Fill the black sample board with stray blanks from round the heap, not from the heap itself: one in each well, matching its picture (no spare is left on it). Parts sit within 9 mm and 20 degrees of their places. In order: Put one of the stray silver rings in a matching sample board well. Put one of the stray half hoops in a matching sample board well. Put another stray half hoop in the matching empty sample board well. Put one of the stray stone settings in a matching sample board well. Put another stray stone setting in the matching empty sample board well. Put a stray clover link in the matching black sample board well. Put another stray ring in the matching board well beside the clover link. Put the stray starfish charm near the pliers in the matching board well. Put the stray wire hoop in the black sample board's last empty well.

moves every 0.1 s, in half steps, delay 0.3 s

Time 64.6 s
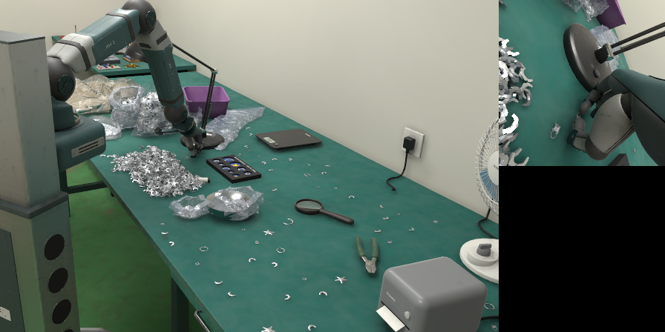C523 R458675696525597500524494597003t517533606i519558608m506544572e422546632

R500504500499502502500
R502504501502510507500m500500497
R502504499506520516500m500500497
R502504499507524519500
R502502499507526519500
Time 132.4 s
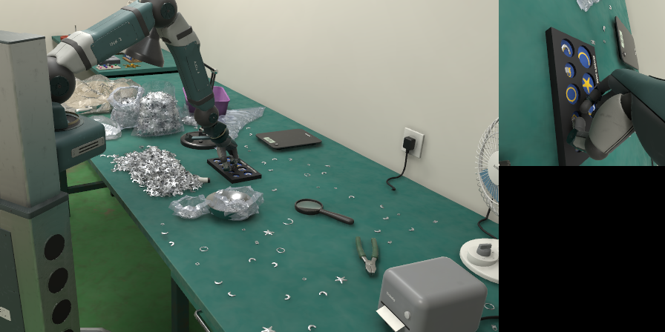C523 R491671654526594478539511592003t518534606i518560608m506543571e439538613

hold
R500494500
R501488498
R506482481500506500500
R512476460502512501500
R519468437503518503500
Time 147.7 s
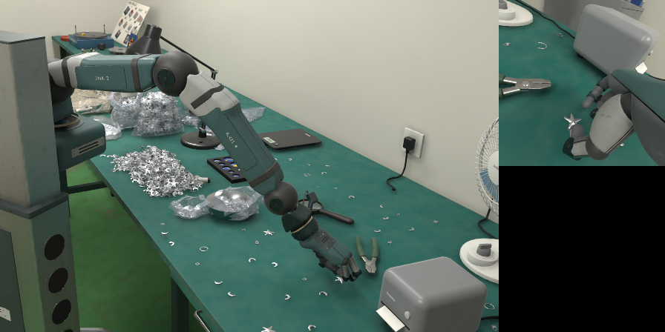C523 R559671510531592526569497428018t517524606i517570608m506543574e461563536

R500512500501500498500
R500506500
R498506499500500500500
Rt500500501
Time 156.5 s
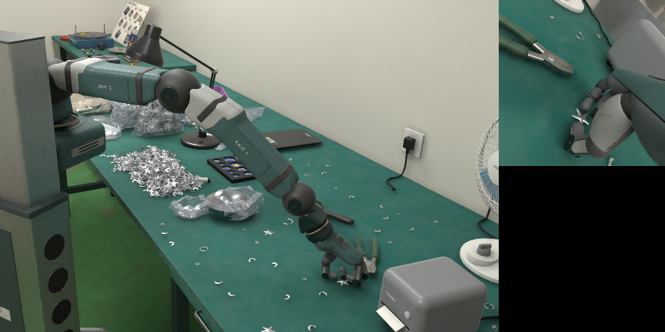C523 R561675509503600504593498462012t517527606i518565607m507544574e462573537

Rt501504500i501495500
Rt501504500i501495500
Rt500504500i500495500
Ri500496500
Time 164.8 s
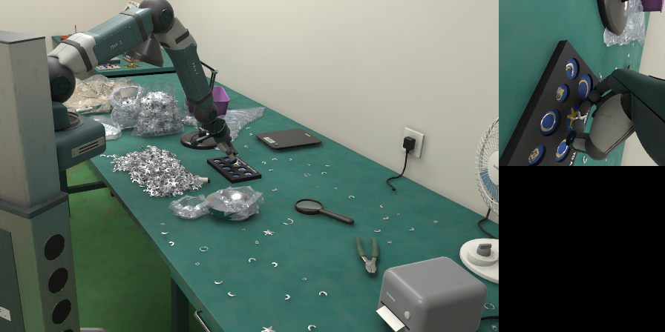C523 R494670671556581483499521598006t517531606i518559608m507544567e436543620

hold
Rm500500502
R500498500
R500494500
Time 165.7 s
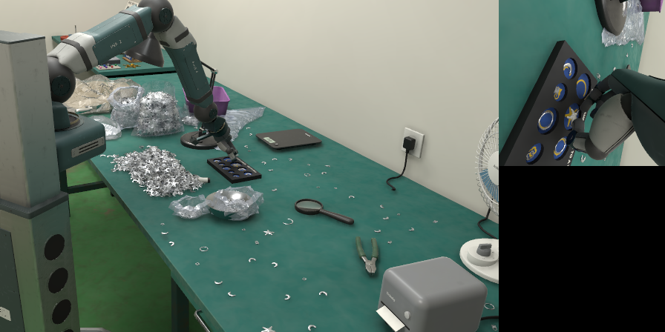C523 R494668671556581483499521598006t518532606i518562608m506543574e436542619

R519480451510524507500
R520478446510526507500
R524476440510528509500
R524476440510530509500
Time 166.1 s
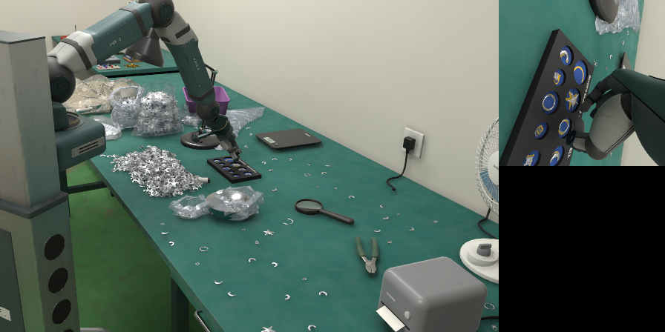C523 R496666665552583480507519598006t518532606i518562608m506543574e437539616

R524476440510530507500
R522476440510530507500t499494500i499506500
R524476440512530508500t499488500i499514500
R524476440512532508500t498487501i498513499
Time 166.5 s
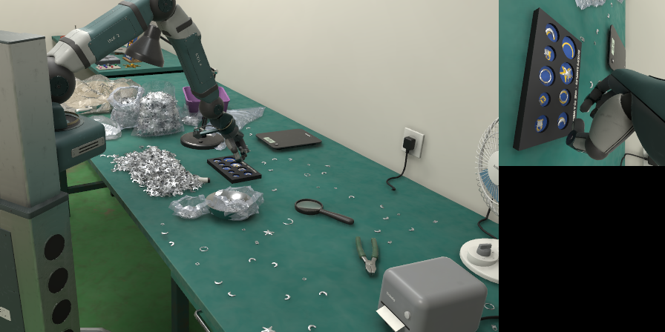C523 R500660651541588477528512595006t518532606i518562608m506543574e439533609

R525478438512532508500t498491501
R525480438512532508500t499496500
R523484438514534508500
R525486438514534508500t501499499
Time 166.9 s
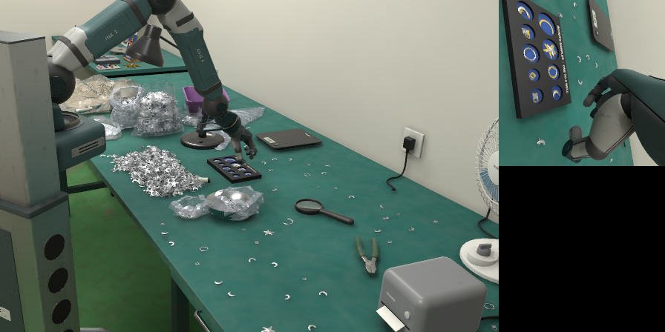C523 R504655639531592477548506587025t516520607i516575608m506544574e440528602

R525490437515534506500
R524496434515534506500
R524498434515534506500
R524498434515534506500
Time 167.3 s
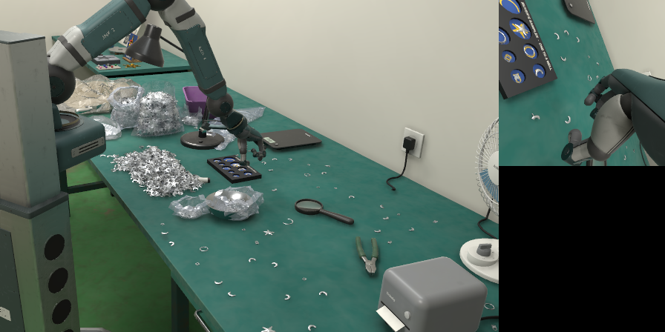C523 R509652627520596481568501573028t516517607i516577607m506544574e441525594

R524498434515534505500
R523500436515534505500
R523500436515534505500
R523502436515534505500
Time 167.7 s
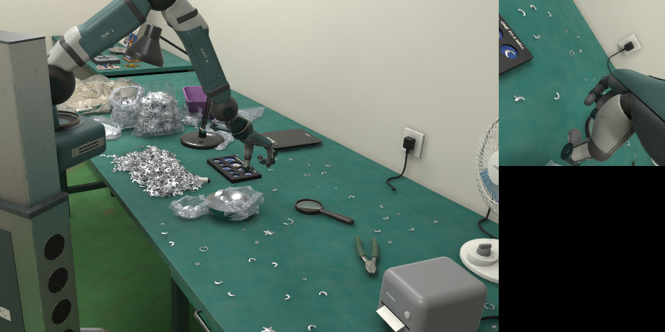C523 R513652614511599488585497553028t516517606i516577607m506544574e443524588

R524500434513532504500
R522500433514532502500
R521500435514532502500
R521500435516532503500
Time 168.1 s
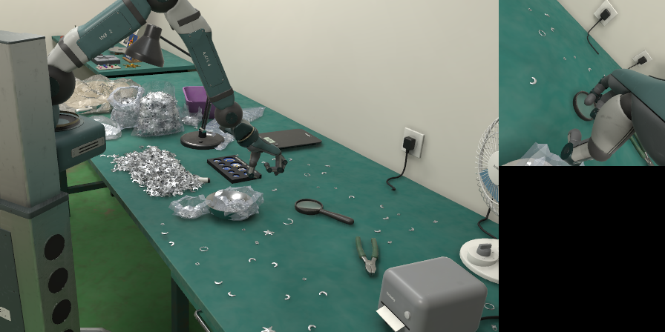C523 R518652601506600497595495530028t516517606i516577607m506544574e446524581

R523500436514532502500
R523500436515532500500
R521502435515530500500
R521502437513530500500
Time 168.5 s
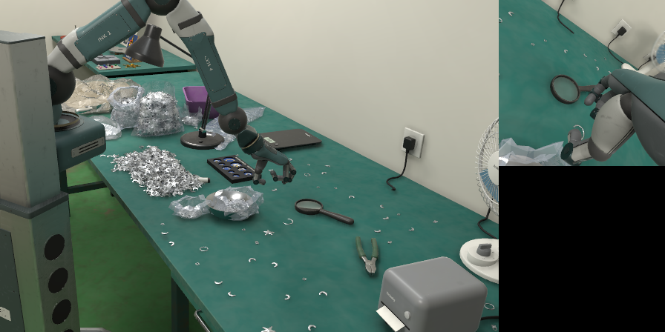C523 R522652589504600507600495506028t516517606i516577607m506544574e448525574

R519502443512526502500
R516504453513524500500
R511508464513522500500
R507510475511518499500
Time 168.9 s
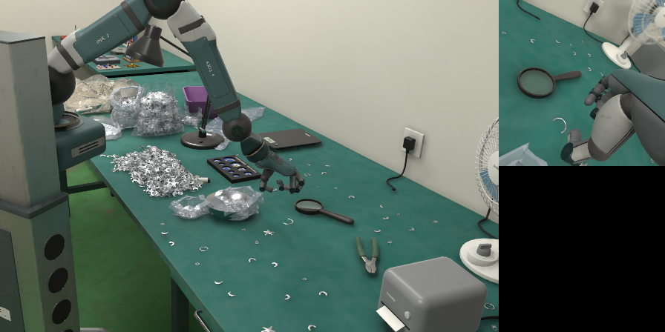C523 R527652576507598516599496484028t516517606i516577607m506544574e450526568

R503508488506510500500
hold
hold
hold
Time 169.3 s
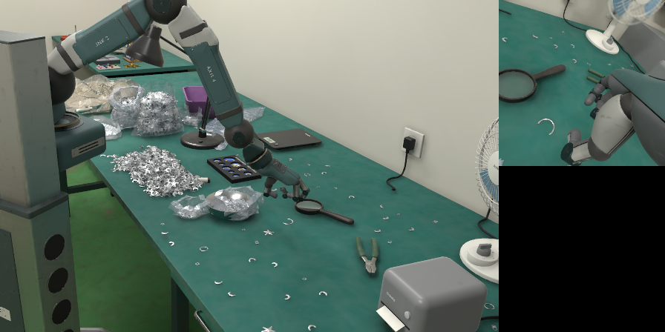C523 R529654570509597523595498469028t516517606i516577607m506544574e451528564

R505512506494492500500t501512500i501489501
R511526514489484503500
R517538522486478504500i501488500
R522544525485476502500t501505500i501494500
R521548527485476502500i501495500
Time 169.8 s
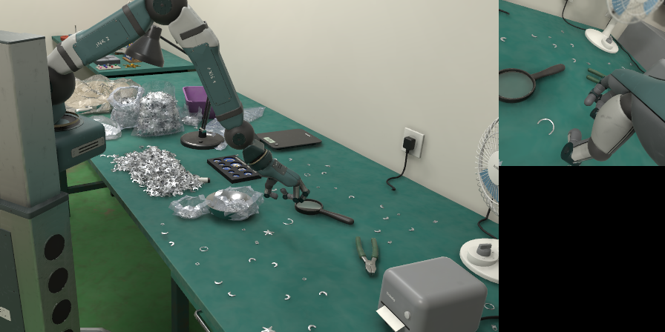C523 R529654570509597523595498469027t516518606i516576607m506544574e452529564

R521550527487478502500t499500500i500499499
R516550524491484502500t499497499i500496498m500500499
R511548518496490501500t500500499i500499500m500500501
R505536510498496499500i500499500m500500501
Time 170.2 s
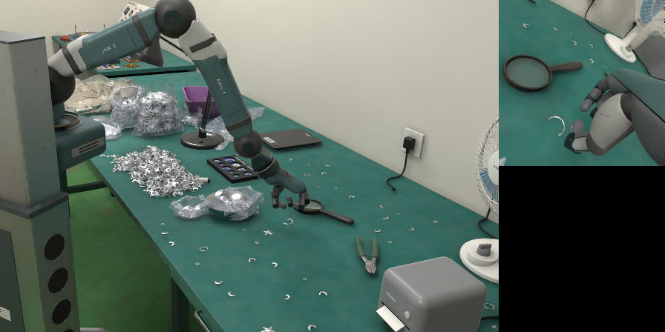C523 R533664575504599512599498487008t518530607i518563608m506544574e457538566

R501526502t501504499i501498499m500500498
R500514500t501500500i500499500m500501500
Rt500502500i500498500m500500499
Rt500500501i500500501m500500501
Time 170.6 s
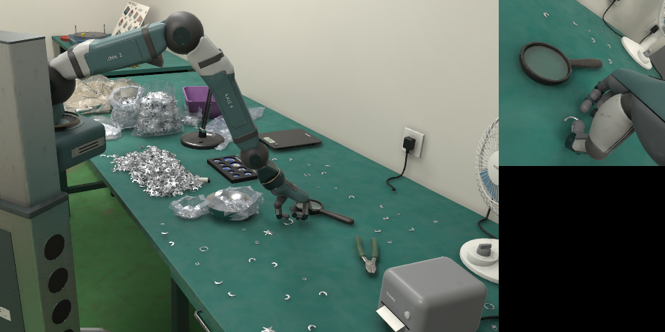C523 R536674578502600508600499496007t517530606i518561608m506543574e461546569

Rt500503499i500498499m500500499
Rt500503499m500500497
Rt500502500i500499500
Rt500501500i500498500m500500497
Rt500502500i500498500m500500497
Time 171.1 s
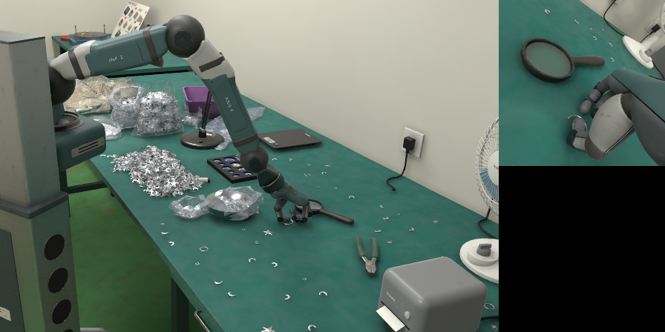C523 R536675578502600508600498496003t518533605i518559607m506544573e461548569

Ri500497499m500500497
R506498493t500502500m500500497
R512498487500502500500t500502500i500498500m500500497
R516498482498500499500m500501498
R515500484496498501500t500499501i500501502m500500501
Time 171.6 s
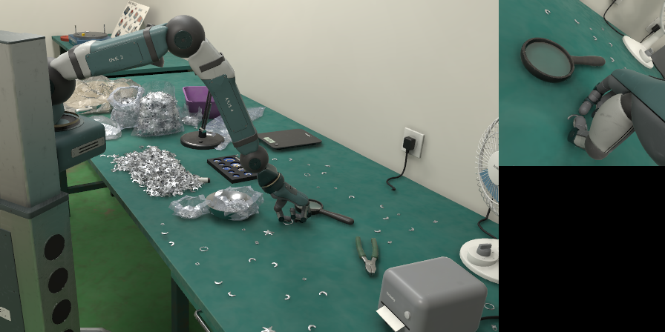C523 R536676578502600508600498496000t518536605i519556606m506544568e461548569

Rt500503501i500497501m500500509
hold
Rt499504500m500500506
R500500500t500504500i500498500
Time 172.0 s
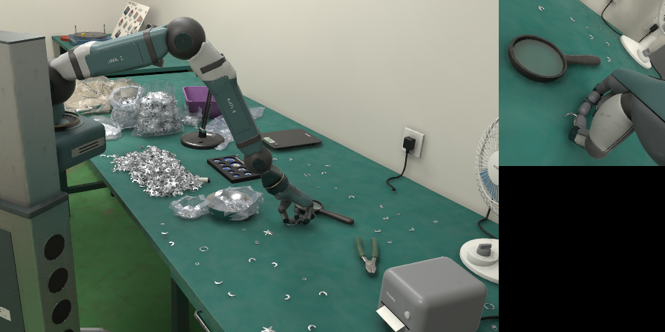C523 R539675575502600507600498496000t518537605i519555607m506544565e462549567

R500496500502502501500t500500499i500499499
R499484498504506499500t501502498i501497498m500500498
R493474488509514498500t500501499
R480470469516526496500t500501500i500499500m500499500
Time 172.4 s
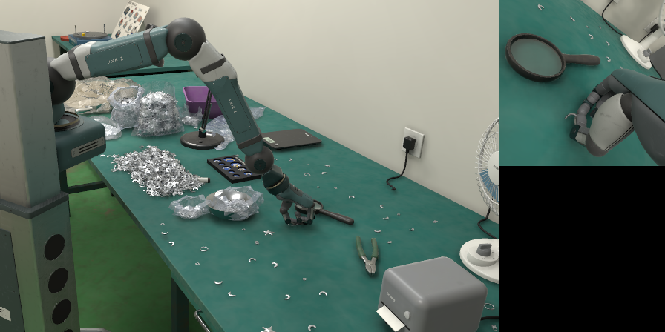C523 R539675575502600506600499496000t517540606i519553608m507543574e462549567

R473474458520532496500t499499501i499502501m500500501
R473482458520534496500t500497500i499504500
R479488467518528497500t500493500i499509500
R489492482509516498500t500492501i499509500m500500501
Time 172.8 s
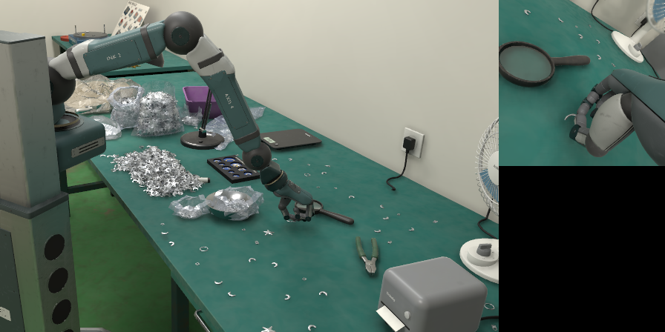C523 R537671572504599513599498485000t518539606i519552608m507543573e460545565

Rt500495500
R500500500500500500500
hold
hold
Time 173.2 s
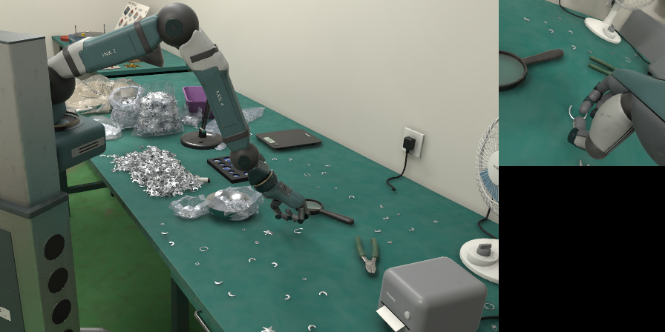C523 R533668566510597523594498466003t517533607i518560608m507543574e458540562

R502502499492490500500t500501500i500499499
R505504497485482502500t500503499i500496498m500500498
R507504496480476503500t500501499i500498499m499500500
R506504495479474502500t500503499i500497499m500500498
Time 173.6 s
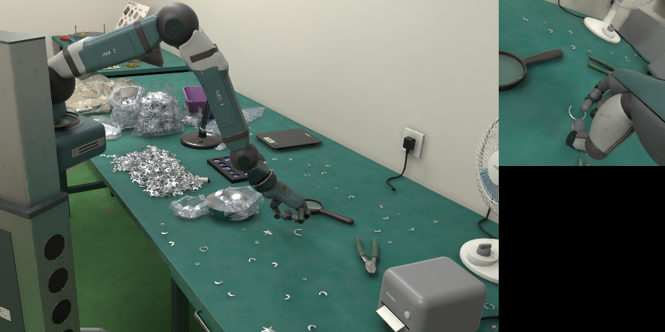C523 R533668566510597523594498466006t517532606i518563608m507543574e458540561

R507506496477474501500t500499501i500501501m500500501
R507508496477472501500t500499501i500501501
R507510496477472501500
R507510496477472501500
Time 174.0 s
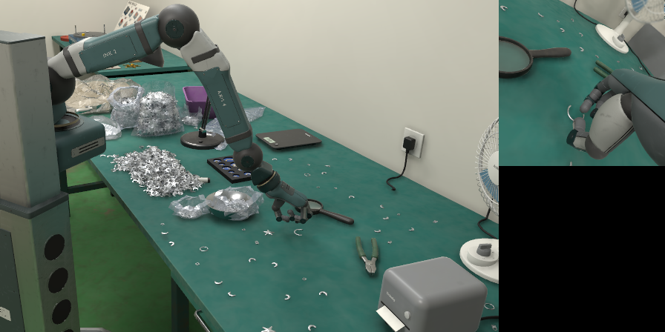C523 R534668565507599513598496480003t517533606i518561607m506543573e459541562

R506512495479472502500
R505512497479474500500
R502512499481476501500
R500510500485480500500
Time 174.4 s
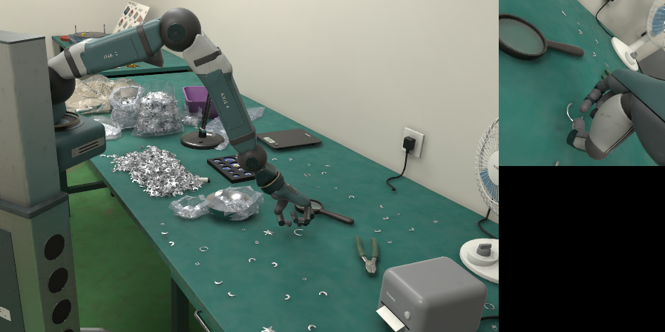C523 R536671563504600495600496504004t517533606i518561608m506543574e460543562

R500508500492490500500
R500508500
R500508500
R500508500500500500500
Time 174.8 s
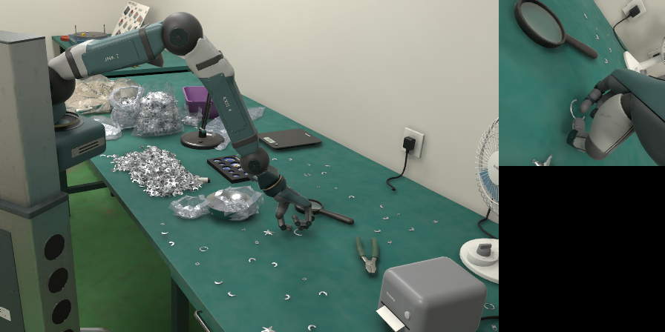C523 R537673562506598483598498521004t517533606i518561608m506543574e461546562

R500506500
R500504500
hold
hold
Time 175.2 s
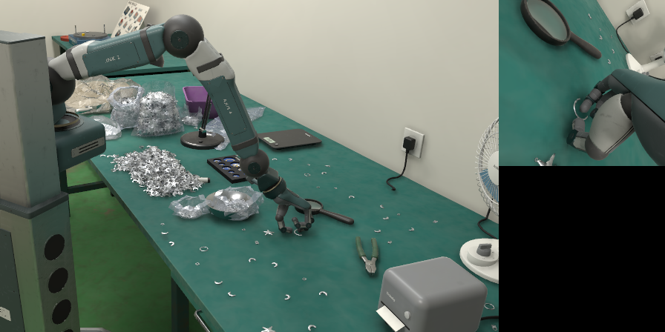C523 R537675562506598482597498523004t517533606i518561608m506543574e461547562

hold
Rt500505500i500496500
hold
Ri500495500
Ri500496501
Ri500496501
